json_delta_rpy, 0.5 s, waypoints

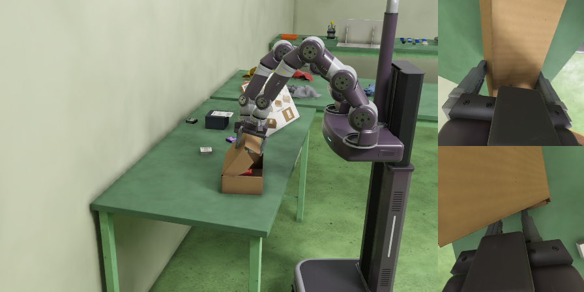R 491 -112 90, 7 39 -92, 98 -19 0, 40. L 479 65 166, 24 -6 -97, -95 16 -25, 93. Base. Camera 604 1979 965, 0 -93 -38, -100 0 0

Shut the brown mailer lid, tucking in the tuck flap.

{"right": {"position": {"x": 1.5, "y": 0.3, "z": -5.5}, "rotation": {"roll": -0.3, "pitch": 0.0, "yaw": -0.2}}, "left": {"position": {"x": 8.6, "y": -2.5, "z": -31.3}, "rotation": {"roll": 1.5, "pitch": 1.5, "yaw": -0.7}, "grip": 0.82}, "base": {"forward": -0.6, "left": -0.2, "turn_left": 0.0}}
